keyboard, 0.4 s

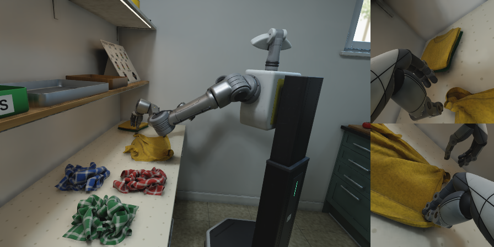R -118 479 1422, -7 100 0, -99 -7 -8, 0, tips 18 49 134, 27 55 136, 4 51 136, -12 52 132. L -320 428 1408, -19 98 12, 42 19 -89, 39, tips 14 -23 134, 25 -78 135, 6 -78 136, -12 -79 131. Base. Camera 1313, 2 26 97, 100 -7 0

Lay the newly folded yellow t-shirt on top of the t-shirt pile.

R> thumb 0 1 0 L> d19 r12 s34 q6 l2 x1
